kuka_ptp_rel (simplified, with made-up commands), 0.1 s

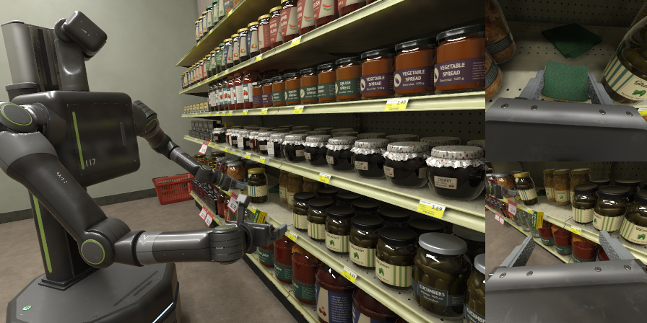R joints 35 -5 60 76 -79 97, 591 73 90, 3 98 -21, 100 -3 0, 110. L joints -43 59 113 -33 -45 -73, 311 612 46, 70 58 -41, 64 -77 0, 69. Torso joints 290. Camera 869 -651 411, -40 90 -17, 92 39 -8

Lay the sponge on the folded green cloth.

L: PTP_REL {A1 2.17, A2 0.60, A3 -2.99, A4 0.99, A5 2.31, A6 -0.48}
L: GRIP(68.0)
